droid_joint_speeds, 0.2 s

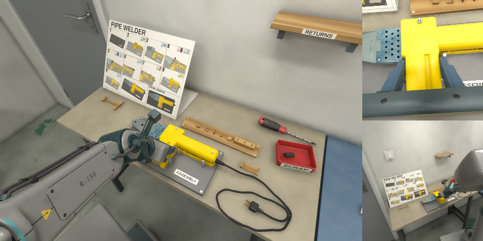R joints -40 -22 -17 142 -33 22 -143, 410 98 57, 62 14 -77, 21 -98 -1, 53. Torso joints 253. Camera 192 -193 567, 49 46 -74, 67 -74 -3

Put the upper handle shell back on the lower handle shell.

[0.02, 0.03, 0.02, 0.01, -0.01, -0.03, 0.03, 0.58, 0.000]
